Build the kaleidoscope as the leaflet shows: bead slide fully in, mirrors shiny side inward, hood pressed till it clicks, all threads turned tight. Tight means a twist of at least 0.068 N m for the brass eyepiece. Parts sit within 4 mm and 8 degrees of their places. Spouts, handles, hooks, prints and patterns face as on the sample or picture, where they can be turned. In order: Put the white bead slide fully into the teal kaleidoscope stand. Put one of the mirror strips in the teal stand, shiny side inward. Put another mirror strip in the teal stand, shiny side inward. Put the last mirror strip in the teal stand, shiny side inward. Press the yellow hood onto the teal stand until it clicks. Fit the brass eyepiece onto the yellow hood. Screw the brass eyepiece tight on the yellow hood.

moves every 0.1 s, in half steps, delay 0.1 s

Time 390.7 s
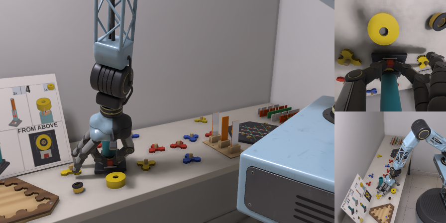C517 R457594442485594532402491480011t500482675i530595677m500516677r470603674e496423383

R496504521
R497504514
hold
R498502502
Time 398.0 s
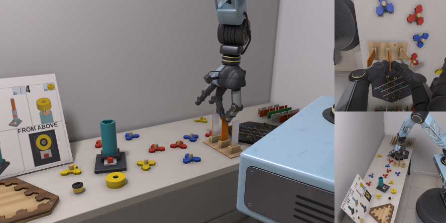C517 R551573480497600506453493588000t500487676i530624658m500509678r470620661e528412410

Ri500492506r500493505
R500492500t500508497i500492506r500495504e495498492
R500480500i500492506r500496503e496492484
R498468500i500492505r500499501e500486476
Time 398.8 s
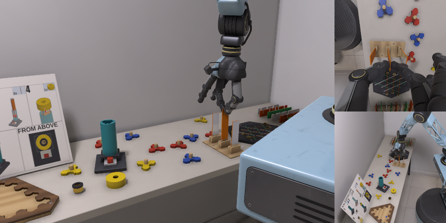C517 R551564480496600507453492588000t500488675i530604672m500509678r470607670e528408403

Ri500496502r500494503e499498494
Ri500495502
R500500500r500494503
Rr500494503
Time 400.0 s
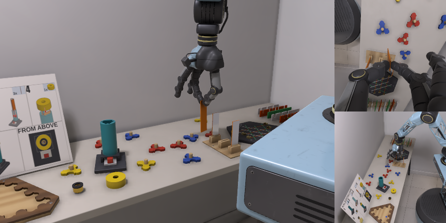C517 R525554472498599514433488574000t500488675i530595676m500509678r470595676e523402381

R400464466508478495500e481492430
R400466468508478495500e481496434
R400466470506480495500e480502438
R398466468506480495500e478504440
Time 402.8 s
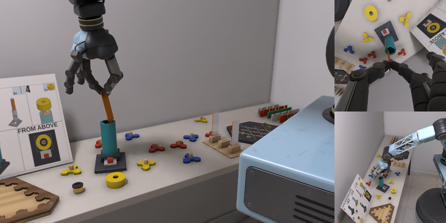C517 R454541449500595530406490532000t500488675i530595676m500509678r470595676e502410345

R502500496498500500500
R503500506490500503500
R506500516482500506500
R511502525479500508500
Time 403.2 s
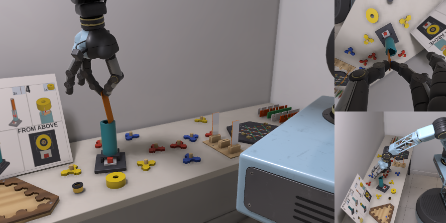C517 R454541449499596526406490532000t500488675i530595676m500509678r470595676e503409347

R509504525477500508500
R507506525479500508500
R507508525479500508500
R506512519483500508500
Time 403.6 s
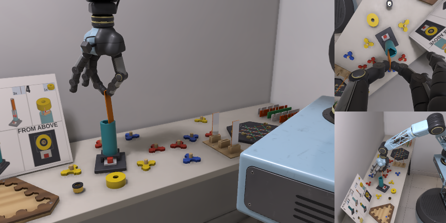C517 R456542454494599511406491534000t500488675i530595676m500509678r470595676e506408361

R503514514488500505500
R503510506
hold
hold
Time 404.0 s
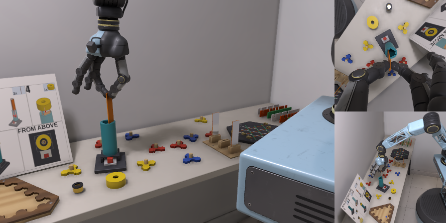C517 R457545456491600504406490534000t500488675i530595676m500509678r470595676e507409369

hold
R500516500
R500536502e483516510
R500550502e475522515
R500554502e476524517
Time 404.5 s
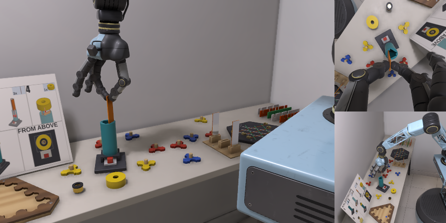C517 R457549457491600504407490534000t500488675i530595676m500509678r470595676e504412371

R500550502e480522518
R502546502e482522518
R500534502e487516513
R500524502500500502500e491512511
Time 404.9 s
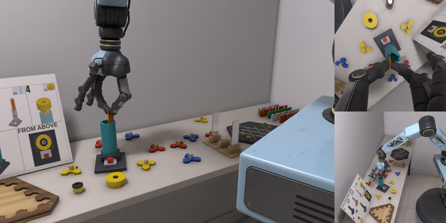C517 R457559457491600504406491534000t500488675i530595676m500509678r470595676e501415374

R500518502
R502516502t500506497m500491496
R502510500500500500500t500502499m500497499
R500502500t500499500m500501500
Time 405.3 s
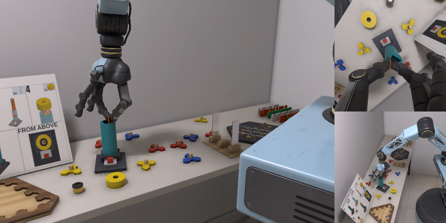C517 R457564457491599504407490534000t500488675i530595676m500509678r470595676e499417376

R500496502
R500492502t500499500
Rt500499500m500501500
Rt500497500m500503500
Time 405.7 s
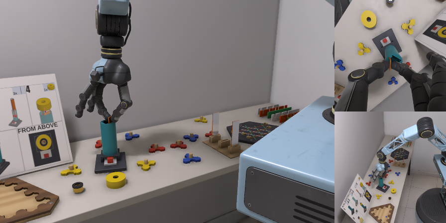C517 R457563457491600504407490534002t500486676i530595676m500511678r470595676e499417376

Rt500497500
Rt500498500i500509496m500503500r500508496
Ri500517491r500519490
Ri500517490r500520488
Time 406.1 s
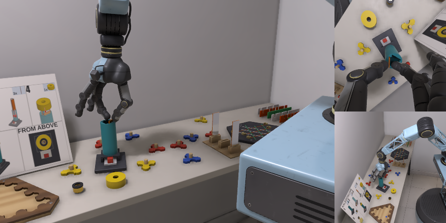C517 R457563457491600504407490534007t500483676i530600674m500514678r470600674e499417376

R502496500t500498500i500516489m500502500r500515489
R504482500500502500500t500496500i500514490m500504500r500511492
R513470505500506500500t500497500i500510492r500509493
R540474516500512500500i500506495m500502500r500506495
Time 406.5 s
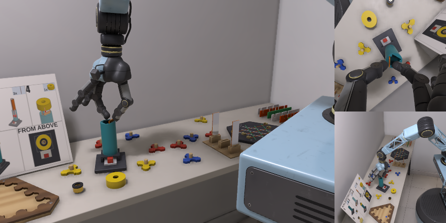C517 R457560457491599504407490535012t500481676i530620661m500517678r470620661e501415375

R569490527500518500500
R590502535500520500500e522486520
R598504538500522500500r500501499e523490524
R601506540500522500500e523492528
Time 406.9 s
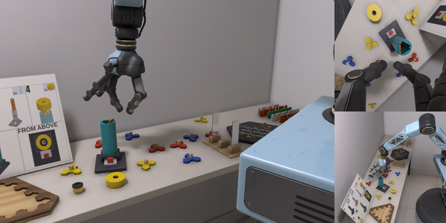C517 R470558462491599505411490545014t500480676i530624657m500518678r470624657e505412377

R603506542500522500500
R603506542500522498500
R601506540500522498500
R601504540500522498500
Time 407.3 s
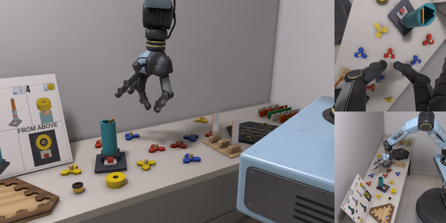C517 R494560472492599506421490561014t500480676i530625657m500518678r470624657e512410386

R603502542500522500500e520500536
R603502540500522500500
R601504540500522498500
R601502542498522498500
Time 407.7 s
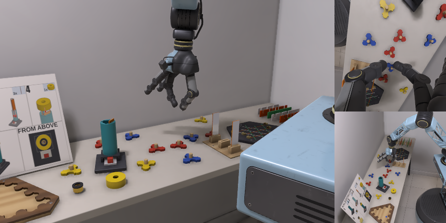C517 R516561480493599507432490573014t500480676i530625657m500518678r470624657e517410394

R601502540498522498500
R599502540500522498500e518512542
R590504537500522498500e514514541
R567508527498518498500e508516535
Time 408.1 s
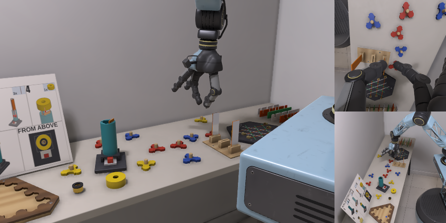C517 R537561489495600507445491583014t500480676i530625657m500518678r470624657e522412404

R542510518498514498500e501514526
R519508508e497508512
Re498502502
hold
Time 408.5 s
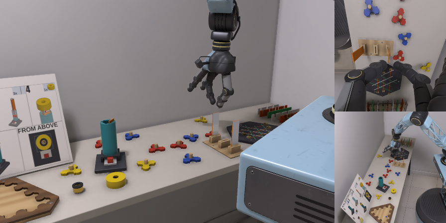C517 R545563492496600506452493587014t500480676i530625657m500518678r470624657e522414408

hold
R498516498500502500500
R498532498
R498538498
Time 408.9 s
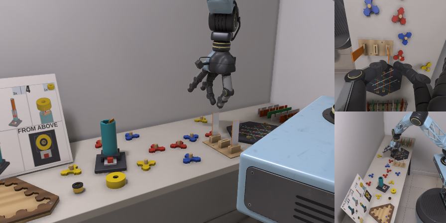C517 R545564492496600507452492587014t500480676i530625657m500518678r470624657e522415408

R498532498t500501500m500498500
R500526498t500505500m500495500
R500524500t500503499i500499501m500496498r500499501e495512513
R500514500t500501500i500500499m500499500r500501500e495508507
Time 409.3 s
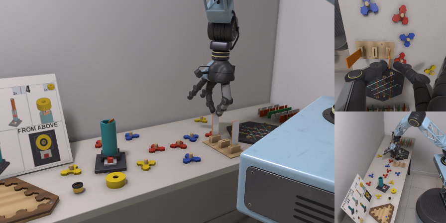C517 R545571492497600506452493588011t500481676i530625657m500516678r470624657e521418412

Ri500500499e498502500
Rt500503499i500499501m500496499r500498501
Rt500500501i500501499m500499500r500499500
Rt500504500i500501500m500497500
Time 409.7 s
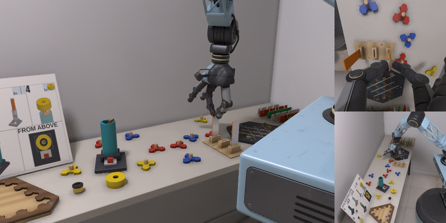C517 R545573492496600506452493588008t500483675i530624657m500514678r470623658e520419413

Rm500497501
Rt500505500
Rt500504500m500496500
Rt500501500m500498499
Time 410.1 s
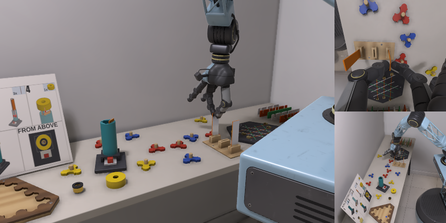C517 R545573492496600507452493588001t500487676i530625657m500511678r470619662e520419413

Rt500503498i500498501m500493496r500504497
Rt500506497i500494505m500488495r500499500
R500498500t500507496i500491507m500487494r500495504
R500486500t500507497i500493506r500492506
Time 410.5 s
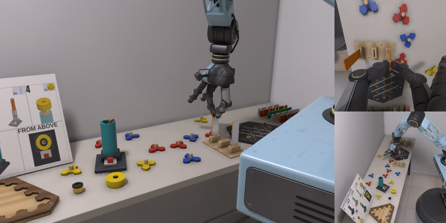C517 R545573492496600507452493588000t500488675i530617663m500509677r470619662e520419413

R500472500i500495504m500488495r500492506
R500462500i500497502r500492505
R502460500r500492505
R500466500r500492505
